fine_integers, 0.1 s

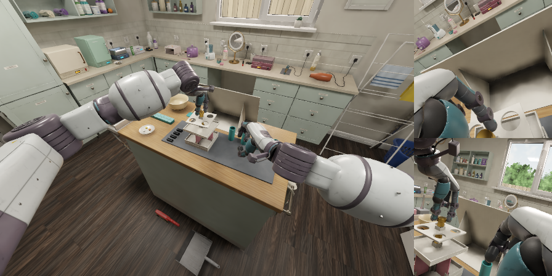R 574 -131 212, 43 36 -83, 90 -8 44, 20, tips 24 30 133, 25 86 135, 9 55 93. L 802 33 217, 3 -2 -100, -98 20 -3, 0, tips 5 -46 153, 39 -74 155, 9 -55 87. Base. Head 0 43. Camera 131 0 648, 73 0 -68, 0 -100 0
57399,-13095,21209,20788,20919,9073,2050,2414,2951,13309,2516,8624,13526,891,5457,9256,80158,3288,21702,-19774,24282,-450,0,461,-4560,15319,3916,-7421,15547,892,-5500,8726,0,0,0,25,7497

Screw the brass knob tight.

57460,-13064,21197,20789,20921,9066,2053,2391,2914,13281,2511,8618,13530,892,5459,9268,80240,3397,21536,-19775,24288,-451,207,61,-4260,15219,4216,-7621,15447,889,-5505,8658,8,8,0,28,7497
